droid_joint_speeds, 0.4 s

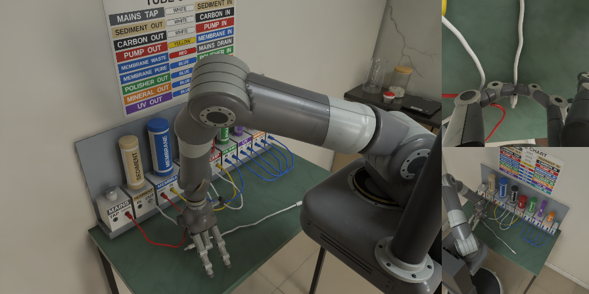R joints -61 64 -33 112 -95 -36 -12, 448 240 884, -1 0 -100, -99 12 1, 0, tips 0 -12 157, 30 121 160, 0 8 160, -30 120 160. Torso joints 970. Base. Camera -139 623 1715, 65 -53 -55, -63 -78 0

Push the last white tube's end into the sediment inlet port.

[-0.09, -0.18, -0.12, 0.10, -0.15, -0.10, 0.16, 1.00, 0.000, 0.004, -0.002, 0.000, -0.025, 0.015, 0.000, -0.005, -0.003, 0.000, -0.024, 0.014, 0.000, 0.000, 0.000, 0.000]
